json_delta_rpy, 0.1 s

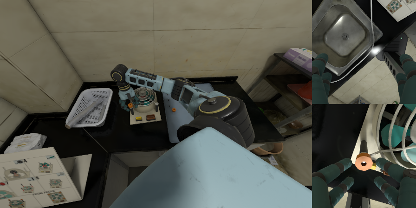R 484 -249 119, -14 4 -99, -30 -95 0, 38, tips 18 -27 131, 19 27 131, -19 26 131, -19 -26 131. L 231 392 369, 0 0 -100, 0 -100 0, 112, tips 19 66 131, 19 -66 131, -19 -66 131, -19 66 131. Base. Head -48 51. Camera 103 -56 638, 42 -46 -78, -74 -67 0

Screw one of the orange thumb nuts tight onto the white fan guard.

{"right": {"position": {"x": 0.4, "y": -3.1, "z": 0.1}, "rotation": {"roll": 0.0, "pitch": 0.0, "yaw": 11.6}}}
